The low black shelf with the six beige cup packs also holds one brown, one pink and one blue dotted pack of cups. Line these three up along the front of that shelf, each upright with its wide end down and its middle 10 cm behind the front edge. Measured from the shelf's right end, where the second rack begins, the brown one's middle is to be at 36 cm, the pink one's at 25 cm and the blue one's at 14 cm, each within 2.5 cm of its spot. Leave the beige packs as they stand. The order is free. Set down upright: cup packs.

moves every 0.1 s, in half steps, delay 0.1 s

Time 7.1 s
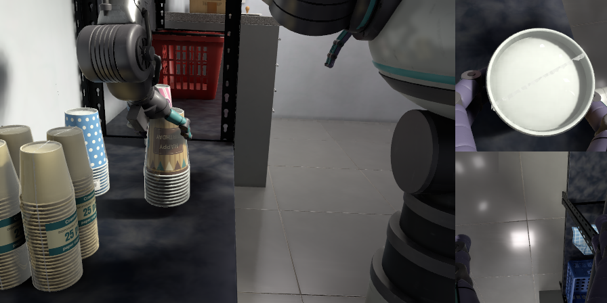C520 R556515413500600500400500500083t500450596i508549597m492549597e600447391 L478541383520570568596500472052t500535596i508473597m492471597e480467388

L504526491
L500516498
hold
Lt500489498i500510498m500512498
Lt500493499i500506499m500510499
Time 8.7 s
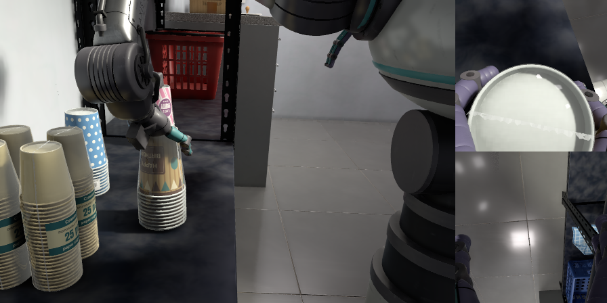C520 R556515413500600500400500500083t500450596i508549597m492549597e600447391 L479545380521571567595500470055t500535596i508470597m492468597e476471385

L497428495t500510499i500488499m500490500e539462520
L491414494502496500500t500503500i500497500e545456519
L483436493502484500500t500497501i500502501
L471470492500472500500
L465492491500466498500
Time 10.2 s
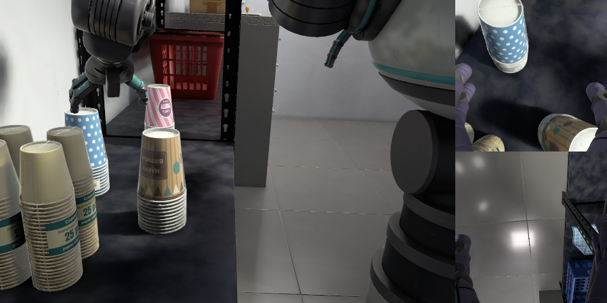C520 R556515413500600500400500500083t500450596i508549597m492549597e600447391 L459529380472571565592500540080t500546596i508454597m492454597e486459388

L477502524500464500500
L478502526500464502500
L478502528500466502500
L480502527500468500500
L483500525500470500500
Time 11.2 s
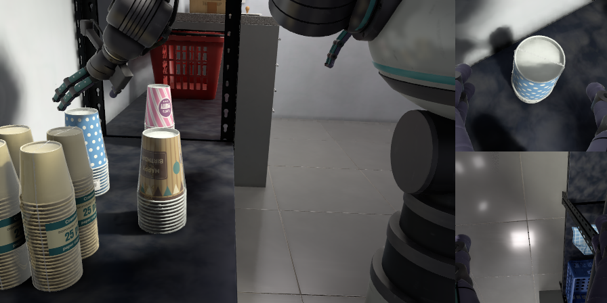C520 R556515413500600500400500500083t500450596i508549597m492549597e600447391 L448530391443571542559500581080t500546596i508454597m492454597e499456396

hold
L492522509
L482546519500502500500
L477556522
L478554520
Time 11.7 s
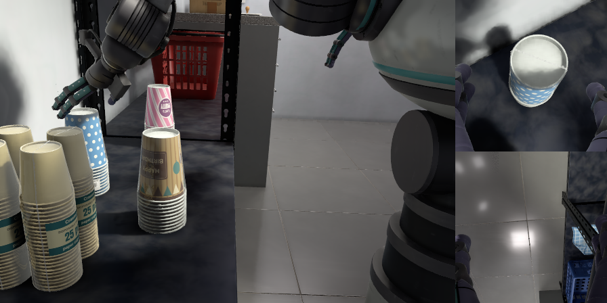C520 R556515413500600500400500500083t500450596i508549597m492549597e601447391 L446535393443571542559500581080t500546596i508454597m492454597e497461397

L480546518
L485534513
L493518507
hold
hold
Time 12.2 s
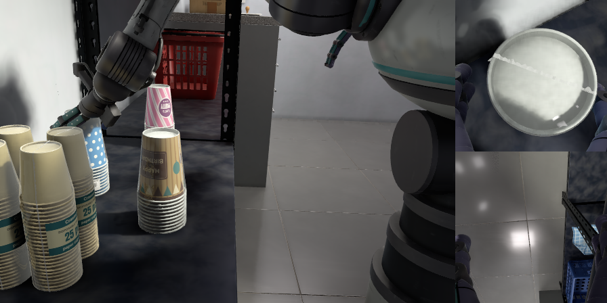C520 R556515413500600500400500500083t500450596i508549597m492549597e601447391 L442546397443571542559500580080t500546596i508454597m492454597e492471400

L500498500500502500500
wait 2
Lt500498500i500502500m500501500
Lt500495500i500505500m500504500
Lt500492500i500508500m500508500
Lt500490500i500510500m500510500
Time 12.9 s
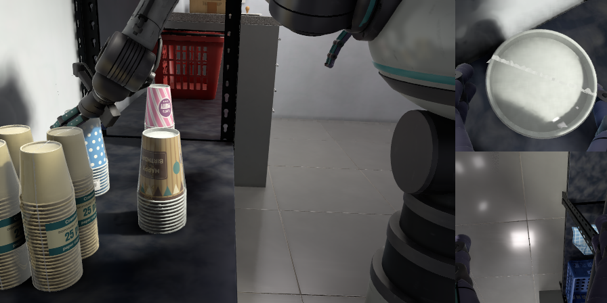C520 R556515413500600500400500500083t500450596i508549597m492549597e600447391 L442545397444571543560500580076t500544596i508457597m492456597e492471400

Lt500491500i500511500m500510499
Lt500493500i500511500m500510500
Lt500495500i500505500m500510500
Lt500506500i500500499m500501500
Lt500500501i500502500m500502500
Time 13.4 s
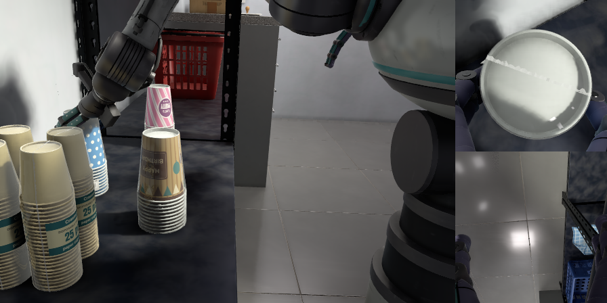C520 R556515413500600500400500500083t500450596i508549597m492549597e600447391 L442545397444571543560500580054t500534596i508469597m492468597e492471400

Lt500493501i500507500m500505500
Lt500486499i500512499m500512499
L502492498m500512499
L502484498t500488499i500512499m500513499
L500474500i500511499m500512499
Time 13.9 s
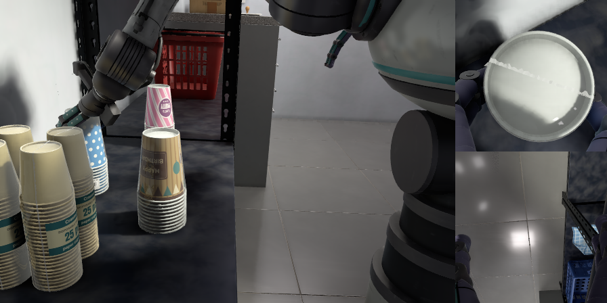C520 R556515413500600500400500500083t500450596i508549597m492549597e600447391 L442545397444571543560500580052t500535596i508472597m492470597e492470400

L500470500t500487500i500510499
L500480500m500510499
hold
hold
L517498518500506500500
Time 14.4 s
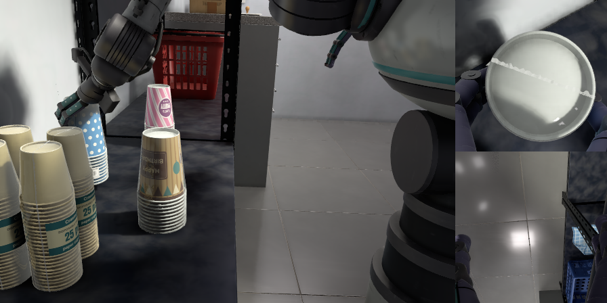C520 R556515413500600500400500500083t500450596i508549597m492549597e600447391 L442540397444571543560500580052t500535596i508473597m492471597e494466399

L537498538500512500500
L555498554500520500500
L565498564500524500500
L570498569500526500500
L572498571500526500500
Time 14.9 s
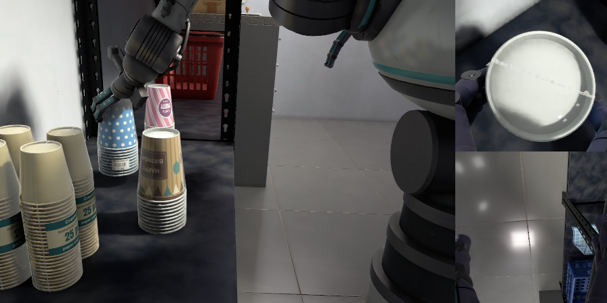C520 R556515413500600500400500500083t500450596i508549597m492549597e600447391 L454540410451571551572500570052t500535596i508473597m492471597e503464402

L572496571500526500500
L570496571500526500500
L566498566500526500500
L559502561500522500500
L548512548500518500500
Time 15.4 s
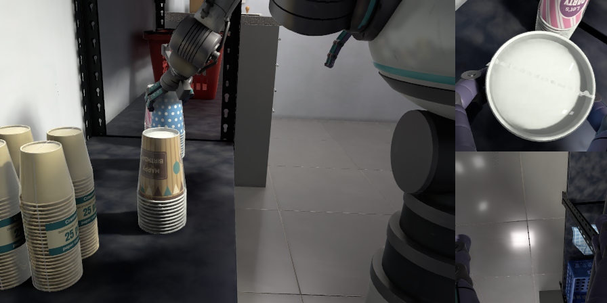C520 R556515413500600500400500500083t500450596i508549597m492549597e600447391 L473539429464571561586500551052t500535596i508473597m492471597e519463404

L536524536502514498500
L520528520
L507524507500502500500
L502514500
hold
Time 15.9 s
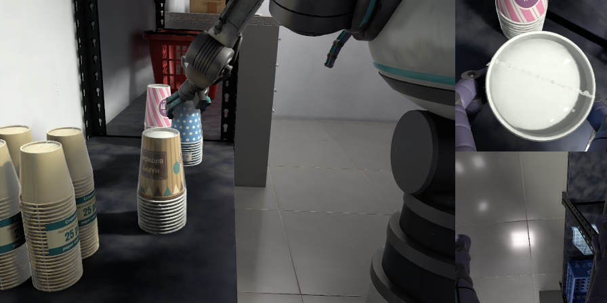C520 R556515413500600500400500500083t500450596i508549597m492549597e600447391 L480545435469571564590500544052t500535596i508473597m492471597e524468407

hold
hold
L498500500500498500500t500493500i500505500m500505500
Lt500499500i500500501m500500501
L500500500500498500500t500501500i500499500m500499500
hold
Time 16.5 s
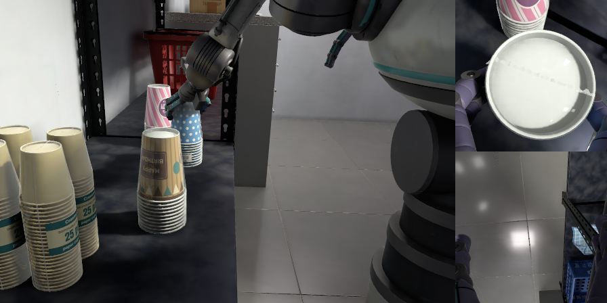C520 R556515413500600500400500500083t500450596i508549597m492549597e600447391 L480545435469571564590500544053t500536596i508472597m492470597e524469407

Lt500501500i500500499m500499499
Lt500501500i500499500m500499500
Lt500504500i500495500m500495500
L500496498t500506500i500489500m500492500
L500478498t500508500i500487500m500490500
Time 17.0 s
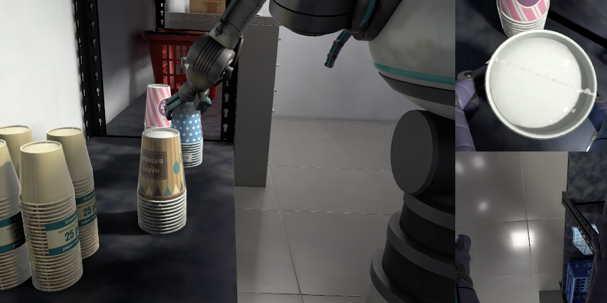C520 R556515413500600500400500500083t500450596i508549597m492549597e600447391 L480546435468571563589500545059t500538596i508470597m492467597e524469407

L500454498500502500500t500507500i500488500m500490500e498450479
L500428498t500503500i500493500
L495418505498504500500
L475442532496512497500
L452474558493518496500
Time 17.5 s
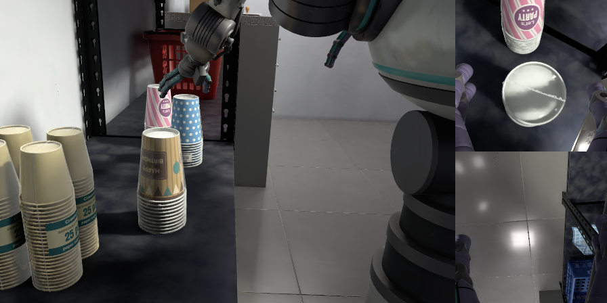C520 R556515413500600500400500500083t500450596i508549597m492549597e601448391 L479532435470571563590500543080t500546596i508455597m492455597e523456400

L444496566491518496500
L450504559492516498500
L460506549494514499500
L468504537496510499500
L480498520498506500500
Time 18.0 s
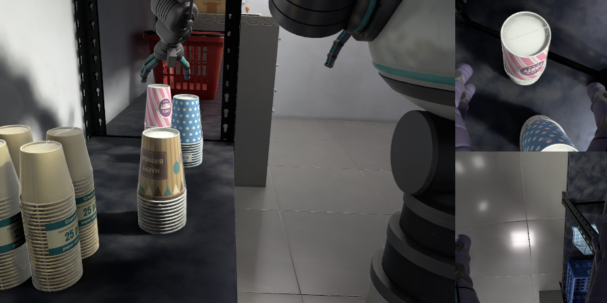C520 R556515413500600500400500500083t500450596i508549597m492549597e601448391 L467530450481576562596500529080t500546596i508455597m492454597e499456395

L493498507
hold
hold
L495524513
L493546527
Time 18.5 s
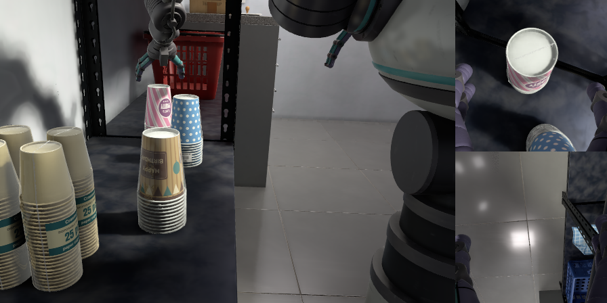C520 R556515413500600500400500500083t500450596i508549597m492549597e601448391 L465530453483577562596500527080t500546596i508455597m492454597e493458393

L489556533
L490554531
L491546527
L494534519
L498516510
